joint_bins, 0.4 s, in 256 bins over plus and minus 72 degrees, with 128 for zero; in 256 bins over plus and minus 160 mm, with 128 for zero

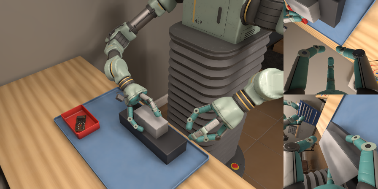R joints 49 27 -65 97 -103 54 -58, 466 81 99, 0 87 -49, 0 -49 -87, 87, tips 0 -50 146, 46 26 147, -45 26 146. L joints 100 79 -120 134 -149 37 -153, 466 272 179, 65 -40 -64, -43 50 -75, 33, tips 0 24 146, 21 -13 147, -21 -12 147. Torso joints 409. Base. Camera 882 572 725, -47 -62 -62, -77 63 -4

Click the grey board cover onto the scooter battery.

133 133 130 139 127 132 138 152 128 128 128 128 128 128 128 127 128 128 128 128 128 128 128 128 60 128 128 128 128 128 128 128 128 128 128 128 128 128
